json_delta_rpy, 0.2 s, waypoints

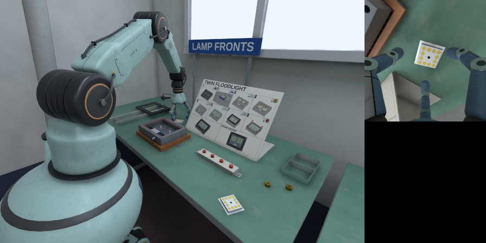R 500 339 45, 1 0 -100, 95 30 1, 84, tips 0 -50 146, 43 25 146, -43 25 147. Base. Camera -64 -452 450, 55 73 -41, 80 -60 -1

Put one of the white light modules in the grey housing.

{"arm": {"position": {"x": 1.3, "y": 3.0, "z": -6.1}, "rotation": {"roll": 0.3, "pitch": 0.1, "yaw": -33.0}, "thumb": {"thumb_x": 0.0, "thumb_y": -0.4, "thumb_z": 0.0}, "index": {"index_x": 0.0, "index_y": 0.6, "index_z": 0.0}, "middle": {"middle_x": -0.4, "middle_y": 0.1, "middle_z": 0.0}}, "base": {"forward": -0.7, "left": -0.1, "turn_left": 0.0}}
